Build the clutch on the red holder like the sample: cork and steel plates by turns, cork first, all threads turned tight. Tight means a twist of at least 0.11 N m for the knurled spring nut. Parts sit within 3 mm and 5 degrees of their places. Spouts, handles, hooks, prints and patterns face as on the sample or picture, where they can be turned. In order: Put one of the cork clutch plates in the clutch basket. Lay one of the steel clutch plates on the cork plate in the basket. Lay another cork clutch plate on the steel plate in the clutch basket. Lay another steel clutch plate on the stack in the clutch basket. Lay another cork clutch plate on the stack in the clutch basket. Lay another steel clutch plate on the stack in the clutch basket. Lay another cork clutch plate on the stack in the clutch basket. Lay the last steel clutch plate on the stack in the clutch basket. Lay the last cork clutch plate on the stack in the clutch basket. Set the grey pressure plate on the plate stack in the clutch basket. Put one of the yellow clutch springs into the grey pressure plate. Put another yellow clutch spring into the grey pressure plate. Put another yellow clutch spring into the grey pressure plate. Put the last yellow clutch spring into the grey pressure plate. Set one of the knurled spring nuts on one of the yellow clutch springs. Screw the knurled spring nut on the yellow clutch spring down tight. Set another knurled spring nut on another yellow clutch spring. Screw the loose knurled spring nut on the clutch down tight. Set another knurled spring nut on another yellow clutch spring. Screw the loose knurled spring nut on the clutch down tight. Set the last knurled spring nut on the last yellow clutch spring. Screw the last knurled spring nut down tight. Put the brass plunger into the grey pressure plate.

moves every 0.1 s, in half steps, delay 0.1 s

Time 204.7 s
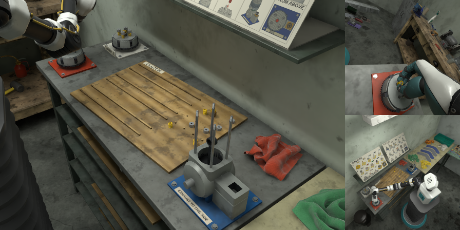C538 R393667574500600500400500506004t515537624i524556625m506556624r490543556l478542551e415618497

hold
R500498496
hold
hold
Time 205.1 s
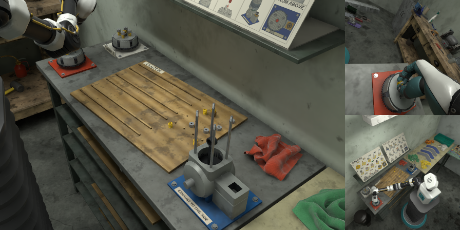C538 R393668574500600500400500506004t515537624i524556625m506556624r490543556l478542551e415618497

Rt501507498m500498499
Rt500502500i500499500m500499500
Rt500499500i500501500m500501500
Rt500497500i500503500m500503500
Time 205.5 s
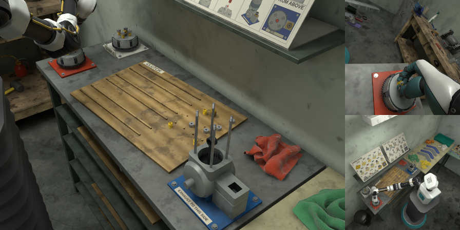C538 R393668574500600501400500506005t515536624i524557625m506557624r490543556l478542551e415618497

Rt500496500i500504500m500504500
hold
Rt500497500r500499502l500499501
Ri500502500m500502500r500500504l501498505
